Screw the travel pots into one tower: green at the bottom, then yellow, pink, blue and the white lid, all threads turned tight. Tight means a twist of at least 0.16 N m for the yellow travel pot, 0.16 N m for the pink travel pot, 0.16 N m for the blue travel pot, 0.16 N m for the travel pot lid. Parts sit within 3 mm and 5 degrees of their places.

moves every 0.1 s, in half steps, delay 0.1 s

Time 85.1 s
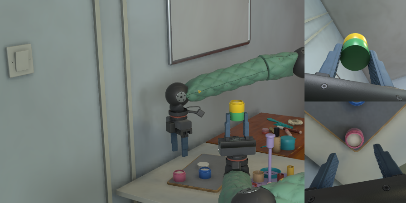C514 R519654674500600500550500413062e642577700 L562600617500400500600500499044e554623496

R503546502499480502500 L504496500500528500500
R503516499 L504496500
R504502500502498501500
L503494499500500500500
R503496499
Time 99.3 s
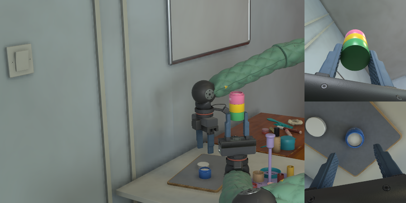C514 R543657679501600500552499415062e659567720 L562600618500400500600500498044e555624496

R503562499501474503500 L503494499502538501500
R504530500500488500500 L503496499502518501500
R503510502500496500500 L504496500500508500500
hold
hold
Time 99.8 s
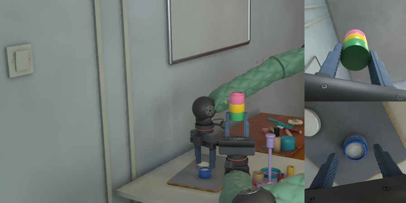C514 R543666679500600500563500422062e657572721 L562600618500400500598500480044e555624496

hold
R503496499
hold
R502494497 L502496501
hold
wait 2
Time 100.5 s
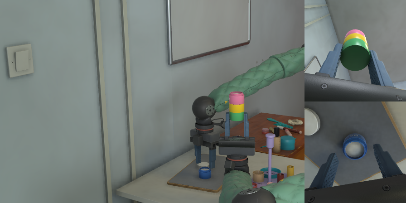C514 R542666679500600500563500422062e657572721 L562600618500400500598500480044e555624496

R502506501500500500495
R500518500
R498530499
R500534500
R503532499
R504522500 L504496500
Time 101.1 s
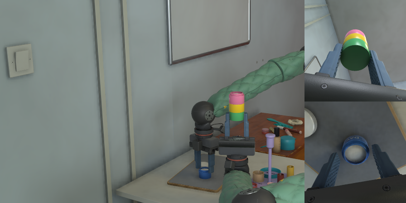C514 R542672679500600500563500422057e656576720 L562600618500400500598500480044e555624496

R503510499
hold
hold
hold
R503496499500500500494
hold
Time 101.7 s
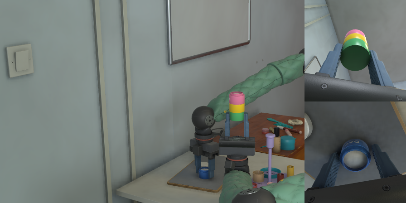C514 R542675679500600500563500422057e655578721 L562600618500400500598500480044e555624496

R503496499500500500494
R503496502500500500494
hold
R503498499499500502494
hold
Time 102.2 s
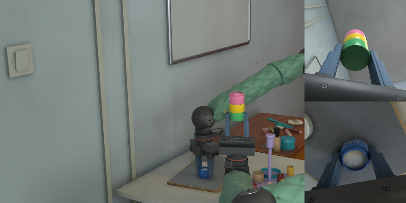C514 R542675679500600500563500422047e655578721 L562600618500400500598500480044e555624496

R503498499
R502486501 L503496499500504500500
R502466501 L503496499500510500500e497498505
R503434499500494500500 L504496500499524502500e496492507
R505404496500486500500 L504494500499538502500
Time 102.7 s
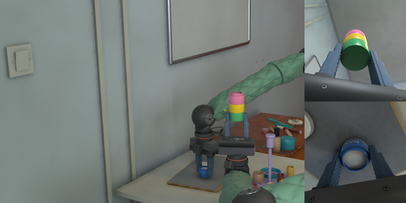C514 R542673679500600499563500422046e656576721 L562600618500400500597500477044e555624496

R508378491500470500500e507460488 L504496500500554500500
R509364484500452500500e508456486 L503496499500566500500
R510356476502432501500 L503496499500572500500
R513358466500420500500 L503494499500574500500
R518360457500410500500 L503496502500576500500
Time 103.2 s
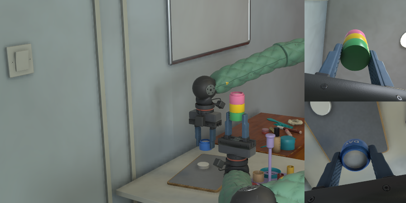C514 R543643676499600500584500446046e660563720 L562600618500400500575500434044e554622496

R519364451500410500500 L503496502500576500500e495496513
R523366441500408500500 L502496501500576500500
R525372433501410498500e488474465 L503494499500576500500
R527378426501410498500e486472460 L503496499500576500500
R530380416500408500500e483474458 L503496499500576500500
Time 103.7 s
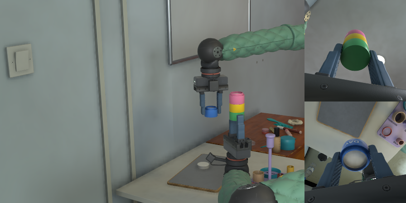C514 R547609662500600500597500523046e663554717 L562600618500400500518500402044e554621496

R532390410500408500500e480482456 L504496500500576500500
R535398405500408500500e475484451 L504496500500576500500
R538408395500408500500e471488446 L504496500500576500500
R541422390500410500500e469492445 L503496499499574502500
R537444392500414500500e466502448 L503496502499572502500
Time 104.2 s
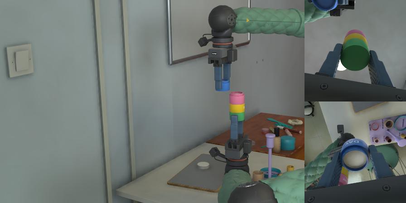C514 R555582639500600500550500587046e661545707 L562600618500400500452500412044e554620497

R534474406500422500500e464512458 L502496501500564500500
R525504433498440499500 L503496502500548500500
R516524465498460499500 L503496502500532500500
R508526486500476500500 L503496502500518500500
R504514498500490500500 L503496499500508500500
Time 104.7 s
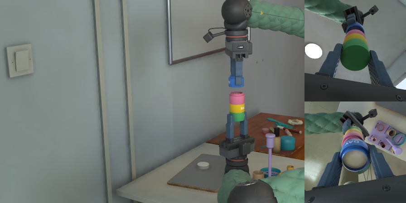C514 R562579618500600500490500600046e656547701 L562600618500400500416500446044e553620498

hold
R505496499
hold
hold
L503496502
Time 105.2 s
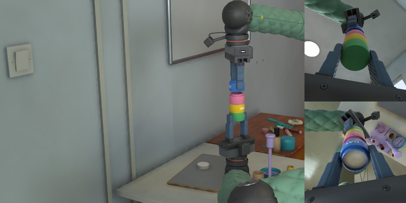C514 R562580618500600500488500599046e655548701 L562600617500400500415500448044e554620497

R503498502
hold
hold
R504496500
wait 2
R503504499
R503512499
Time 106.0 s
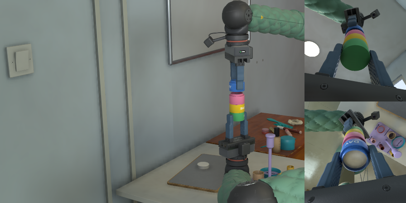C514 R562580618500600500488500599046e656548701 L562600618500400500415500448044e554620497

R503514499
R503510499
R503504499500508500500 L503494499500494500500
R504502500500518500500 L504492500500482500500
R504500500500544500500 L504492500500454500500
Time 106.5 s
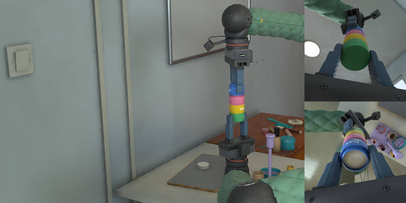C514 R562583618500600500489500599046e655549701 L562601618500400500415500447044e554620497

R504500500500572500500e505482484 L504492500500428500500e500502504
R503500499502596501500 L503492499500406500500e499502502
R503498499502610501500 L503492499500392500500e499504502
R503498499499616502500 L503492499500386500500e500508500
R502500501499618502500 L504494500500384500500e500510500
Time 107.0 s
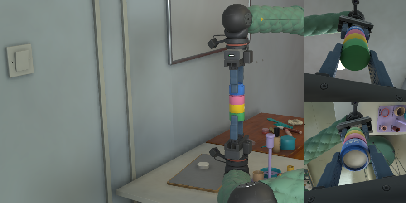C514 R562583618500600500552500585046e659541699 L562600618500400500466500406044e554620497

R503498502500618500500 L504494500500382500500
R502498501502616501500e511462465 L504494500500382500500e500508504
R502498501502618501500 L503494499500382500500
R503498499502618501500e512460459 L503492499502382501500
R504500500501616503500 L504494500502384501500
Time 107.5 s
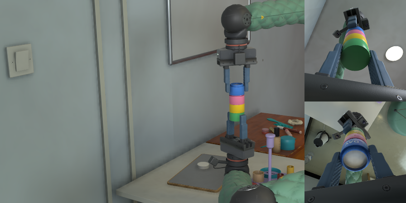C514 R562583618501600500600499499046e665530693 L562600618500400501563499422044e554622496

R503498502502616501500e513462454 L504494500502384501500e499506506
R503500502500616500500 L504494500500384500500
R502498501500616500500e512464444 L503494499502384501500e498506503
R503500499502618501500 L502496501502382501500
R504498500502616501500 L503494499502384501500e499508506
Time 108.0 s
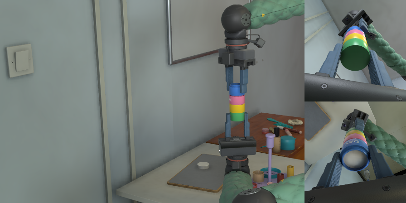C514 R562583618500600499550499413046e671517682 L562600618500400501599500514044e555624496

R504498500500618500500 L504494500500382500500
R503498502500618500500e508470431 L502494501500380500500e499506502
R504498500500616500500 L502494501500384500500
R504498500500610500500 L503494499502390501500
R504500500500600500500e491500460 L503496499500400500500e499506502
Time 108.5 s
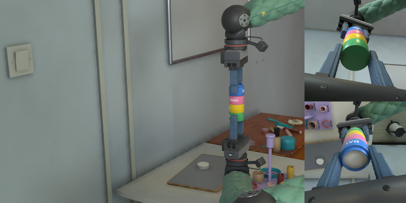C514 R562583618500600500452500413046e678506667 L562600618500400500539500592044e555625496

R503500502500594500500e480516495 L502496501500406500500
R503498502500590500500e473526519 L503494502500408500500
R505498503500574500500 L503494502500426500500
R504498500500554500500e478516499 L504494500500446500500
R504496498500530500500 L504494498500470500500
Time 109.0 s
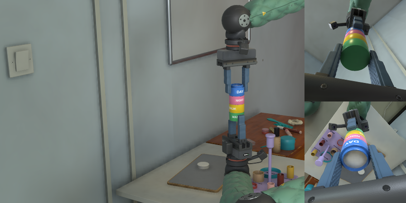C514 R562584618500600500404500474046e679505664 L562600618500400500461500592044e555627496

L503494499500486500500
R504498500500504500500
hold
R504498500500502500516
hold
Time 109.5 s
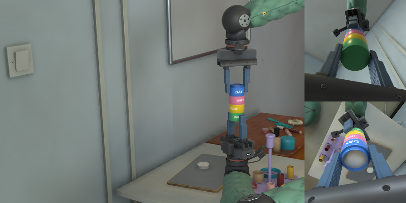C514 R562584618499600500401499486046e679505664 L562600618500400500449500586044e555627496

hold
hold
hold
R504480500500496500500
R503458502500490500500
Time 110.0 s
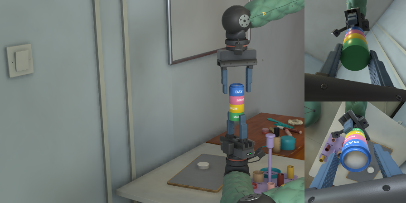C514 R562584618500600500401500487062e679505664 L562600618500400500449500586044e555627496

R501440519500478500500
R496440542500466500500
R486454580500452500500 L504496500500506500500
R478480617500444500500 L503496502500514500500
R472512639500440500500 L502496501500530500500
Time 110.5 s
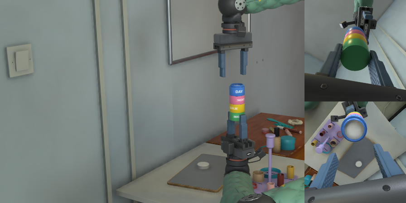C514 R559572629500600500409500459062e680507671 L562600618500400500451500587044e555627496

R473534646500440500500 L502496501500546500500
R474552636500440500500e466570587 L503496499500562500500e498496503
R476564632502440501500 L504496498500576500500
R477576623502440501500 L505494496502582501500
R479590620502440501500 L504496498502584501500e496496507
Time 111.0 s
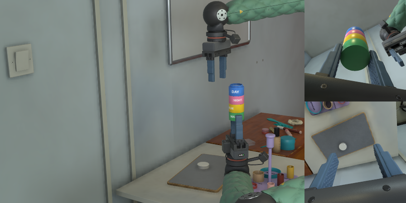C514 R552584664500600500442500419062e675520696 L562600618500400500499500600044e555626495

R479602612500438500500 L503496499500584500500
R483608601499440502500 L503494502500584500500
R485618589499440502500e468594555 L504494500500584500500e497498505
R488626581502440501500 L505494499500584500500
R490632566502438501500 L504496498500584500500
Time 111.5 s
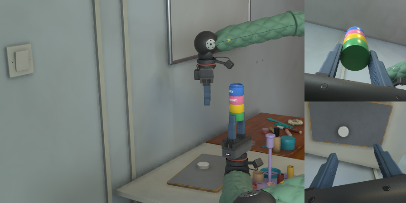C514 R546612691500600499492499400062e671541716 L562600618500400500567500574044e555625496

R491636555502440501500 L501496498500584500500e497498510
R493642544500440500500 L502496501502582501500
R496644535500440500500 L503494502500582500500
R499638522499444502500e468598519 L504496500500576500500e499498506
R500630512501450503500 L504496498500568500500
